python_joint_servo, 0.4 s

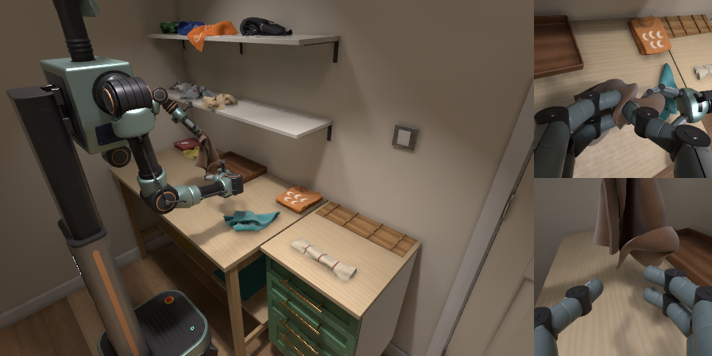R joints -1 -1 81 78 -75 -2, 453 -9 182, 22 95 -22, 97 -24 -8, 38, tips 0 -28 145, 12 28 147, -12 27 147. L joints 4 -4 131 26 -102 84, 476 116 347, 46 -48 -74, -40 -86 31, 0, tips 0 7 143, 12 -10 145, -12 -10 145. Torso joints 869. Base. Camera -213 -1068 816, 60 64 -48, 72 -70 -3
right.servo_j([-0.019, -0.016, 1.420, 1.365, -1.311, -0.037])
right.gripper.move(0.038)
right.move_thumb(0.000, -0.028, 0.145)
right.move_index(0.012, 0.028, 0.147)
right.move_middle(-0.012, 0.027, 0.147)
left.servo_j([0.064, -0.069, 2.290, 0.452, -1.788, 1.459])
left.gripper.move(0.000)
left.move_thumb(0.000, 0.007, 0.143)
left.move_index(0.012, -0.010, 0.145)
left.move_middle(-0.012, -0.010, 0.145)
torso.move(0.869)
base.move(0.000, 0.000, 0.000)

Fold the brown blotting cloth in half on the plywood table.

right.servo_j([-0.044, 0.000, 1.442, 1.392, -1.283, 0.002])
right.gripper.move(0.039)
right.move_thumb(0.000, -0.029, 0.145)
right.move_index(0.012, 0.026, 0.146)
right.move_middle(-0.012, 0.027, 0.146)
left.servo_j([0.063, -0.072, 2.270, 0.494, -1.766, 1.460])
left.move_thumb(0.000, -0.012, 0.131)
left.move_index(0.012, 0.005, 0.138)
left.move_middle(-0.012, 0.008, 0.137)
